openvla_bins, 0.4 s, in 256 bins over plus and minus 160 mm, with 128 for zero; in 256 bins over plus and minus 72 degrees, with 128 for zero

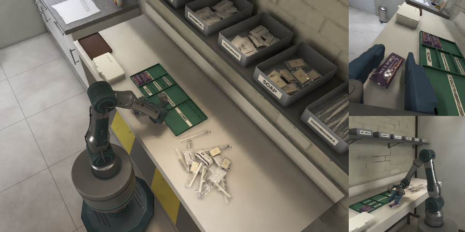R -199 -91 1753, -49 -34 80, 83 -45 31, 52. Base. Camera 1422, 0 -58 -81

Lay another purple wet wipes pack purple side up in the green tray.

117 122 102 83 152 111 147 128 128 128
